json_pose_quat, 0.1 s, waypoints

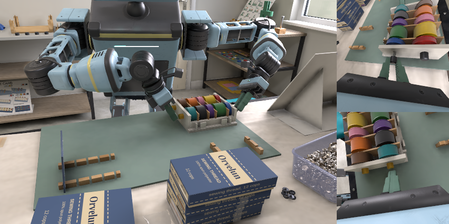R 454 119 49, -12 48 -87, 97 25 0, 0. L 388 364 45, 47 -60 -64, -88 -23 -42, 17. Base. Camera 1252 16 454, -89 10 -44, 9 100 2
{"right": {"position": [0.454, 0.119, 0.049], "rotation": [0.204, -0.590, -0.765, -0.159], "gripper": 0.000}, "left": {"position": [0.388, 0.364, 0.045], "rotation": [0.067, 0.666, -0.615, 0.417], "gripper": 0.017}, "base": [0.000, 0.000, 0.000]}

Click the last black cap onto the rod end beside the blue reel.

{"right": {"position": [0.450, 0.124, 0.048], "rotation": [0.205, -0.592, -0.763, -0.159]}, "left": {"position": [0.390, 0.356, 0.045], "rotation": [0.066, 0.664, -0.617, 0.417], "gripper": 0.000}, "base": [0.000, 0.000, -0.001]}
